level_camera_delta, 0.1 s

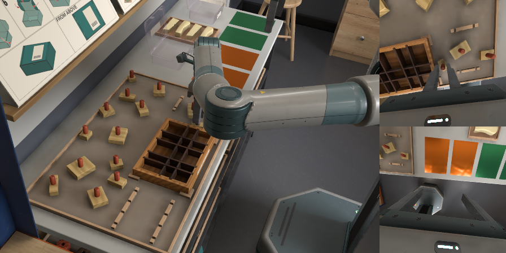R 358 692 1377, 0 100 0, 41 0 91, 128. L 102 894 1055, 0 100 0, 41 0 91, 25. Base. Camera 953, 5 66 75, 100 -8 0

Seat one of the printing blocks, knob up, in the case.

R500500500500500500500 L500510500500500500500 B500500500
